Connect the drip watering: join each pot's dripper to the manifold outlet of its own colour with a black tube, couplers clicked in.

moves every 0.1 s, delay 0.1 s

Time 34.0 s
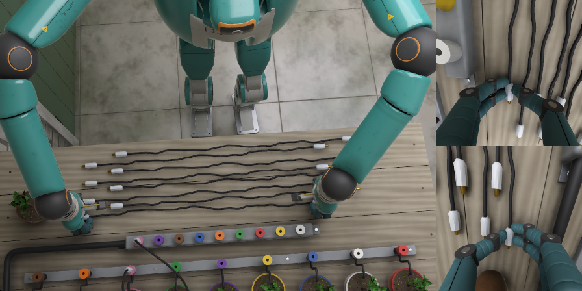C575 R418801284500600499520499402005t500489644i512511646m488511646e407701345 L565802294500600499491501600005t500512645i512491646m488489646e594698346

R500471500500501500500e496479505 L499471499
R502451500499505497500t500527484i500477489m500477489e493468511 L498451499499497502500t500472483i500522488m500524488e507466509
R503441502499511495500t500523488i500481491m500481491e488466516 L497441501499494505500t500476487i500518491m500520491e511463514
R503436501498516492500e485467521 L497434500499490508500e517464518
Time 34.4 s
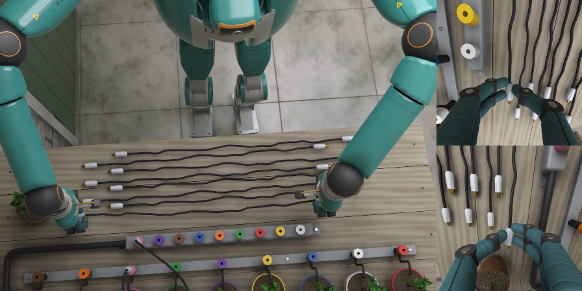C575 R418786283503600498515497401005t500489644i512511646m488511646e404693348 L564786294498600498488502599005t500512645i512491646m488489646e596690349

R503438499497520490500t500524486i500480490m500479490e484472523 L497437498499487511500e520471519
R503442496496522487500t500528483i500477488m500477488e483478524 L495442495498484514500t500473484i500521488m500523488e521478519
R504447494494524485500t500523488i500481491m500481491e484483523 L493447492497482517500t500473485i500521489m500523489e521484519
R506462492494524484500 L490462489497481520500t500476487i500519490m500521490e519494515
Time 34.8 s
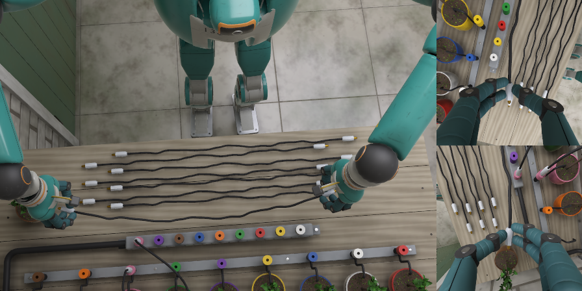C575 R420756282520597486478491403005t500489644i512511646m488511646e395678361 L561756291477597491464500593005t500512645i512491646m488489647e607674359

R509478491494523483500 L485478487496480521500
R518493491495521482500t500525486i500480490m500479490 L475494486495481522500t500474486i500520490
R528498492494519480500t500523487i500481491m500481491 L464498484493482523500t500476487i500519491
R536502494492516479500 L456502485491484523500t500474485i500520489m500522489
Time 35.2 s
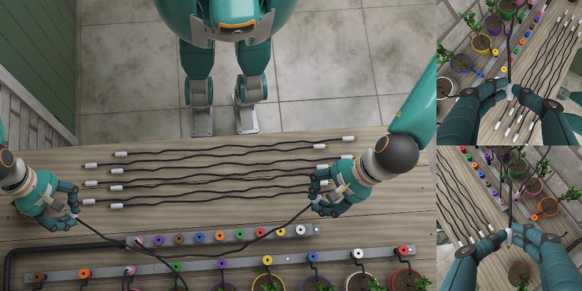C575 R429750278538587469446494416006t500488644i512511646m488511646e390679367 L550750285452584474440490579005t500512645i512491646m488489647e613677362

R542502496490515478500t500525486i500480490m500479490 L449502485487485523500t500471483i500523488m500524488
R544503499486513478500t500528483i500477488m500477488 L448503487485487522500t500468480i500525486m500527486
R542504501483513479500t500530481i500475487m500474487 L450504490483489520500t500467479i500526485m500528485
R537509502482513482500t500532479i500474485m500473485 L454508491482490517500e471502481
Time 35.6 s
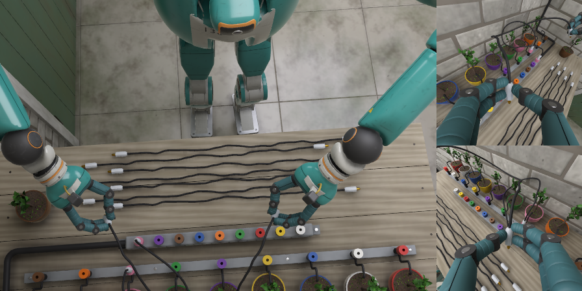C575 R448750276554562443428500431005t500489644i512511646m488511646e386683371 L528750278436556447429484568005t500512645i512491646m488489647e609681358

R534513502481513485500i500474486 L459512491482490514500e464507477
R531522501480514488500 L465522488482488510500e456518474
R526531498479516491500e512540471 L470529484481485508500
R520537496480517493500e516555468 L475532481480481505500
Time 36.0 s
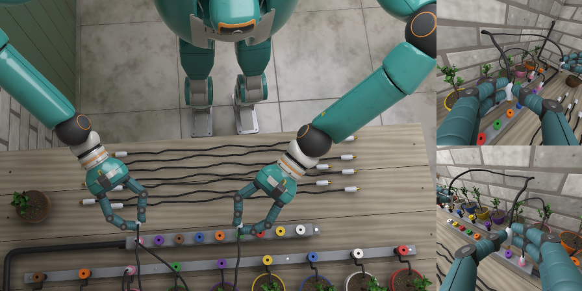C575 R462758276548531418415496448005t500489644i512511646m488511646e389693362 L512757272441528424419488558004t500511645i512491646m488489647e590689347

R512542495482519496500 L480538481481477502500
R509539493482519498500 L485536479483475500500
R506539492483520500500 L490536478485475499500
R503534493487516501500 L493531480489480498500
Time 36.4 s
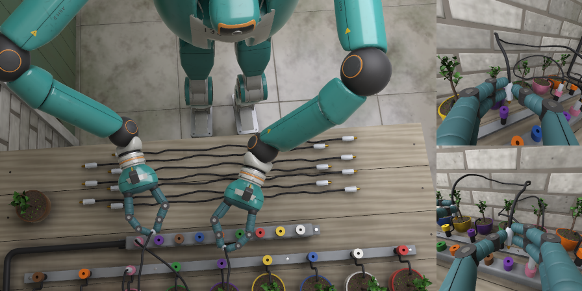C575 R465776273523506403403490476005t500489644i512511646m488511646e402720349 L506773263472506404404499528004t500511645i512491646m488489647e567714342

R501524495494508501500e522530492 L495522484494490499500
R500511496498503500500t500529482i500475487m500475487 L498510489
Rt500524486i500480490m500479490 L500505495500499500500t500470481i500525486m500526486
Rt500522488i500481491m500481491 Lt500474485i500520489m500522489
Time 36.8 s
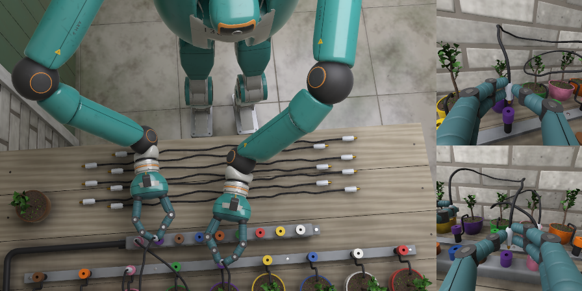C575 R466783271516501401402489485005t500489644i512511646m488511646e408728347 L505780258482501402402501518005t500512645i512491646m488489647e559725344

R500501499 Lt500476487i500519490m500520490
Rt500523488
hold
hold
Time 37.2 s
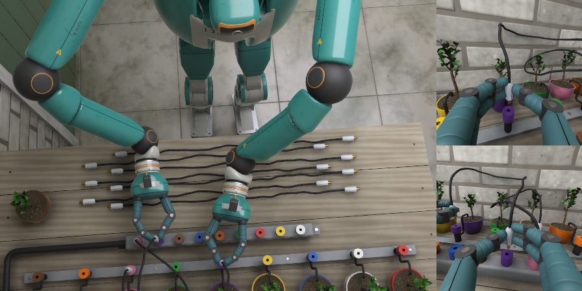C575 R466783271515501401402489484006t500489644i512511646m488511646e408728347 L505780258482501402402501518005t500512645i512490646m488489647e559725344

hold
hold
hold
hold
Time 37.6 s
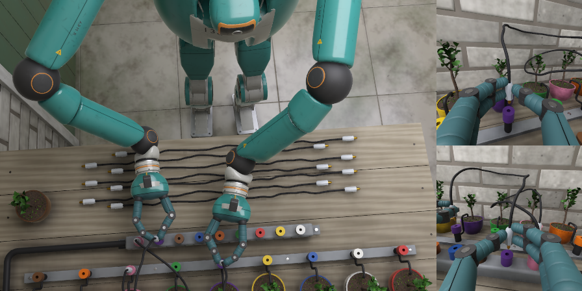C575 R466783271516501401402489484006t500489644i512511646m488511646e408728347 L505780258482501402402501518005t500512645i512490646m488489647e559725344

hold
hold
R500504500500499500500 L500506500499501497500
R501509500 L499512500499501494500
R501511500 L499513501
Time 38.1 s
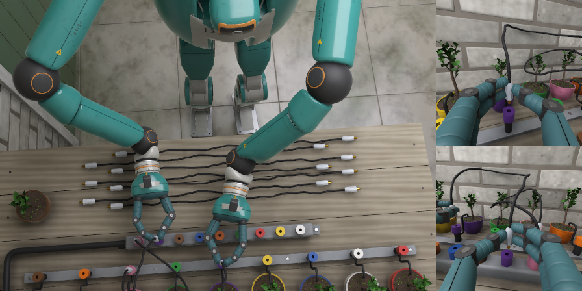C575 R466784271516501401402489484006t500489644i512511646m488511646e408730347 L505781258481501402402504519005t500512645i512490646m488489647e558727344

R501509500 L499511500
R500511500 L499513500
R500514500 L500513500
R500509500 L500508500
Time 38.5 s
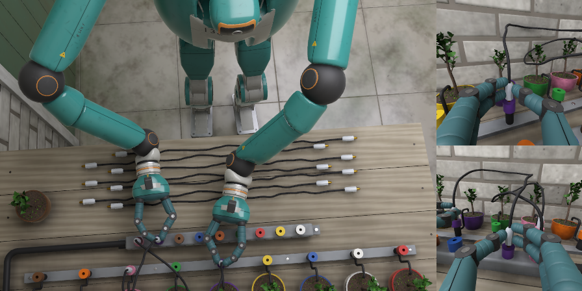C575 R466789271516501401402489484006t500489644i512511646m488511646e410733348 L505786258481501402402507519005t500512645i512490646m488489647e557731346

Rt500526485i500478489m500478489 L500508500t500473484i500522488m500523488
R500508499502500501500t500529482i500476487m500476487 Lt500470482i500524487m500526487
Rt500532479i500473485m500473485 Lt500467479i500527485m500528485
R499507500i500473486
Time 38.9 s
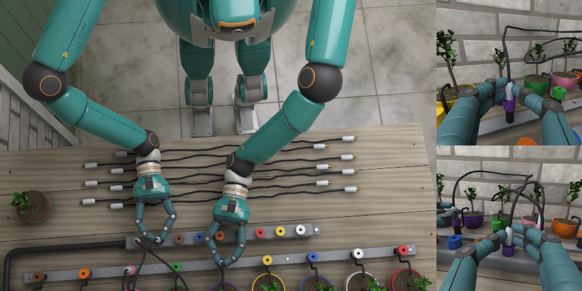C575 R466789271516500401402488484005t500489644i512511646m488511646e410734348 L505786258481500402402507519005t500512645i512490646m488489647e556732346

Rt500531480
R499508500 Lt500468479
R499511500503499501500 L500511500504500499500
R499514500505499501500 L500514500505500499500
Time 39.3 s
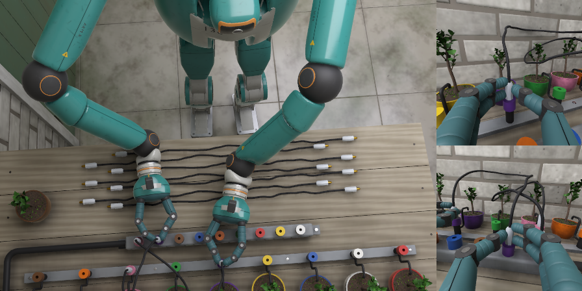C575 R466789271516500401402488484005t500489644i512511646m488511646e410734348 L505786258481500402402507519005t500511645i512490646m488489647e556732346

R499517500506500501500e503500498 L500516500505500499500
R499519500 L500518500
L500519500
R499517500 L499517500
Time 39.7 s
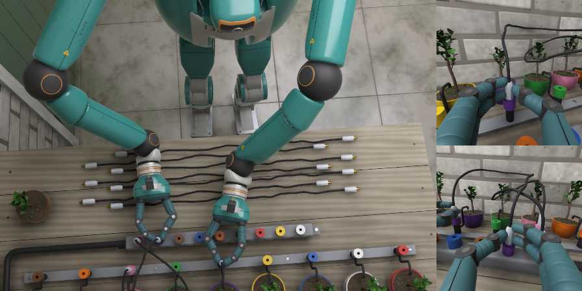C575 R466789271516501401402488484005t500489644i512512646m488511646e411733347 L505787258482501402402507518005t500511645i512490646m488489646e556733347

R499513499504500500500 L499512500504501500500
R499508500503499500500 L500508500503501500500
R499504499502499500500 L500504500501501500500
R499502499501500500500 L499502500
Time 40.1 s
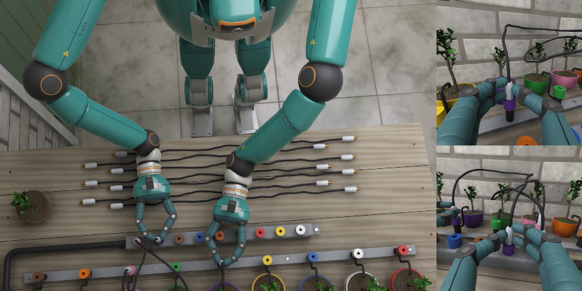C575 R466789271517501401402488483005t500489644i512511646m488511646e410733347 L505787258481501402402507519004t500511644i512490646m488489647e557732346

R499501499 L499501500501500500500
R500500499 L500500500
R500500499500500500500
hold
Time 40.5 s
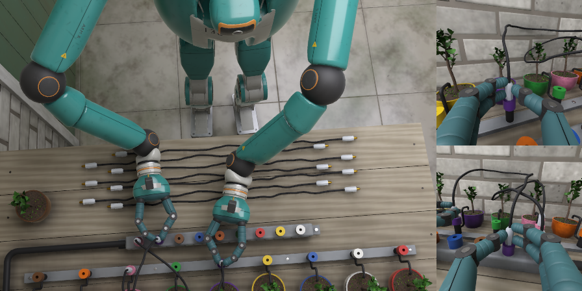C575 R466789271516502401402489484005t500489644i512511646m488511646e409733347 L505786258481502402402506519004t500511644i512490646m488489647e558731345

Lt500472483i500523488m500524488
Lt500474485i500522489m500523489
Ri500474486m500474486 Lt500473484i500523488m500524488
R500502499t500523487i500481490m500480490 L500502500t500479489i500516492m500518492
Rt500507497i500494497m500494497 Lt500494497i500504497m500505497
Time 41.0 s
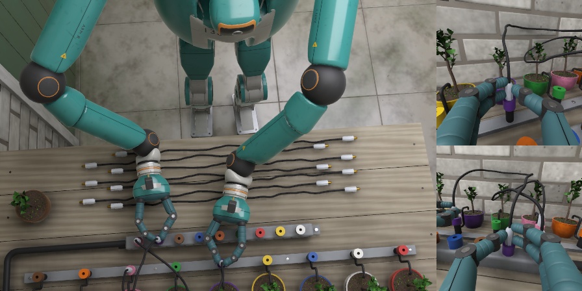C575 R466789271516501401402489484005t500489644i512511646m488511646e410733347 L505786258481502402402506519005t500511645i512490646m488489647e557731345

R499502500t500495501i500504500m500504500 L500503501t500504501i500495500m500496500
R499502502t500494501i500505500m500505500 L500502503t500506501i500494500m500495500
R499502506t500494501i500505500m500505500 L501502509t500506501i500494501
R498502511t500496501m500503500 L503503517i500497500m500497500
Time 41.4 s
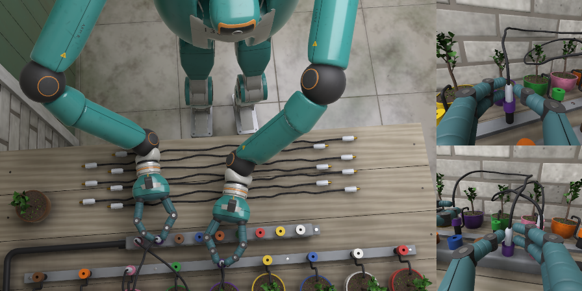C575 R466788272516501401402489484015t500483645i512515646m488515646e409733348 L505785259481501402402507519015t500517646i512485646m488484647e558730345

R497500519501500501500t500499501i500501501e492495503 L506496528505502501500t500501500i500499500m500499500
R496496526502499501500e488491504 L507487537508505501500t500499500
R496492528505495502500t500501500m500499500e481483507 L509480538511508501500m500501500e529454492
R494488526511488505500i500499500e471464511 L510473532515512502500
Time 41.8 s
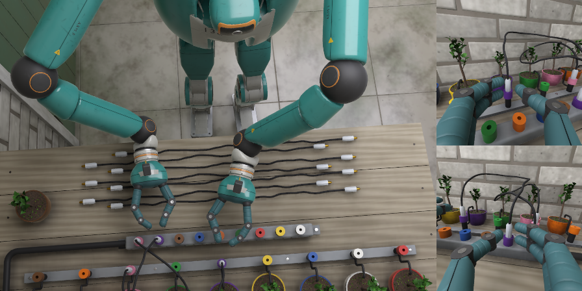C575 R464787282520505402403487480017t500482646i512517647m488517646e403728350 L508780274474511404404503526016t500517646i512484646m488483647e569715342

R494481522516482507500e466445517 L514464524518516502500
R495478519519479507500e467437523 L522467520519518501500
R495475515520478507500 L531474517518517500500
R495475511520477508500 L538483514516516498500
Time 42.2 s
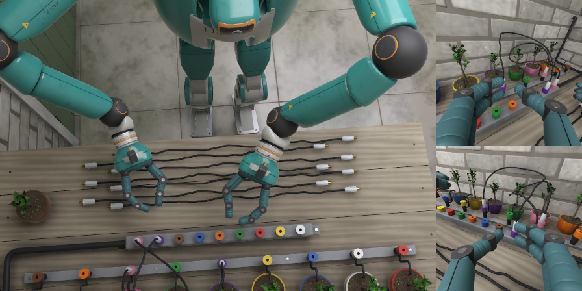C575 R463778290542529414413486453016t500482646i512516647m488516646e393709356 L515767282455531417411493546016t500517646i512484646m488484647e584694344

R494473507519477509500 L542488512514515496500
R491473504519478510500 L544493511513515493500
R486475502518479512500 L544495510511514490500
R480480499516480516500 L545497510509514488500
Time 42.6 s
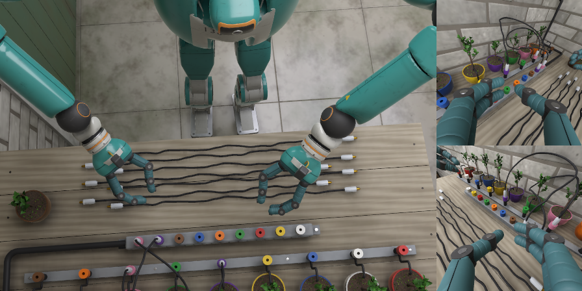C575 R459766294560560447438493422016t500482646i512516647m488516646e384687371 L535762288441553439424489564016t500517646i512484646m488484647e612681360

R473485497514480519500e503490500 L549498510509515485500
R467491495512481521500e507493493 L555500511508516482500
R464499493509483523500 L557501513508518480500
R466505493507485523500 L555502514507519478500e512497515
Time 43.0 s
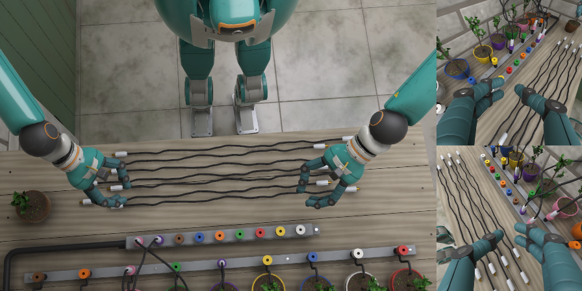C575 R445762292548584475465492407016t500482646i512516647m488516646e387683369 L559762294445573460440498580016t500517646i512484646m488484647e627684372

R470515494506486522500 L553505513508518477500e502491506
R477523495506486521500 L550509512508517476500e496491500
R486528496505486520500 L546514511508517476500e492493494
R493531497505487519500 L540523509509516476500
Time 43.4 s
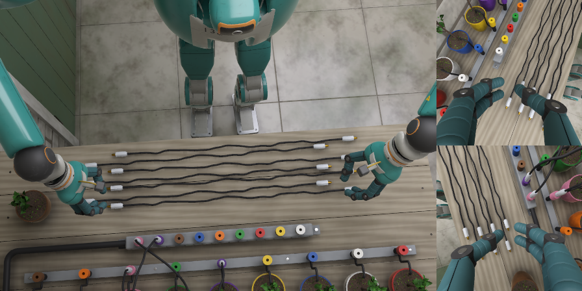C575 R434770290522597490488493401016t500482646i512516647m488516646e395683359 L582765299466592481465506593016t500517646i512484646m488484647e627680374

R497536499505487518500 L531536508510516476500
R499535498503488514500e526510476 L519544503508517477500
R500535499503491510500 L509549501507515480500e476522470
R500528500 L502542501504508489500
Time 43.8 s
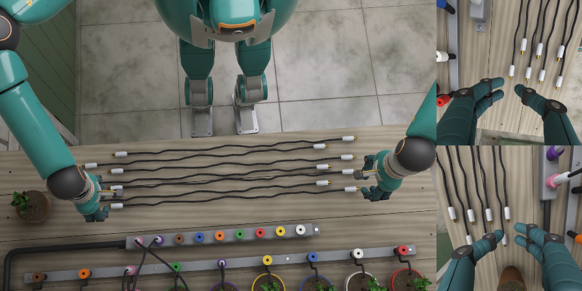C575 R432786290502600498506498400016t500482646i512516647m488516646e406688349 L592784302497600498490502600016t500517646i512484646m488484647e617686362

R500521501500499502500 L500532501
R500507500 L500513500499500499500
hold
hold
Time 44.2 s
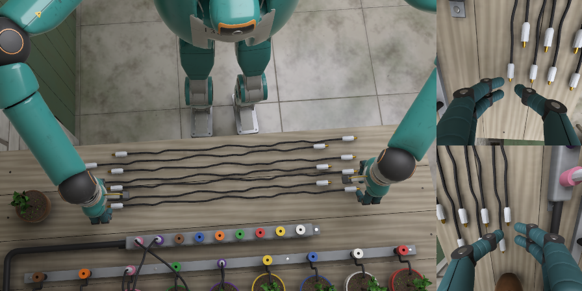C575 R432791290500600498507498400016t500482646i512516647m488516646e407690347 L592792302500600499492501600016t500517646i512484646m488484647e616691359

hold
R516507499501500500500
R532513498
R538516498
